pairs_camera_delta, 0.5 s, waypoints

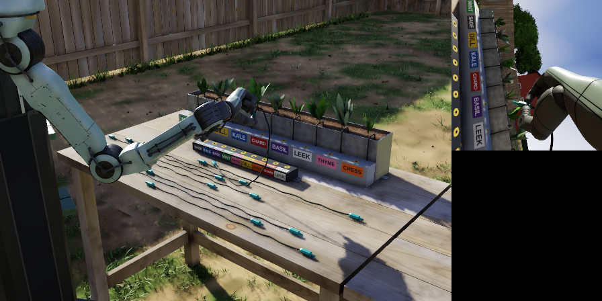R 102 -118 1673, 78 30 55, -12 -79 60, 1, tips 23 40 128, 25 66 130, 8 54 76, -14 52 68. Base. Camera 760, -3 -92 -38

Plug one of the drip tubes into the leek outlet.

position x=+96 y=+92 z=+35 rotation rx=-23.9 ry=+8.8 rz=-4.8 grip=-1 thumb thumb_x=+3 thumb_y=+21 thumb_z=-12 index index_x=+5 index_y=-19 index_z=-13 middle middle_x=+0 middle_y=+0 middle_z=+1 ring ring_x=+0 ring_y=+0 ring_z=+0 | base forward=+0 left=+0 turn_left=+0.0
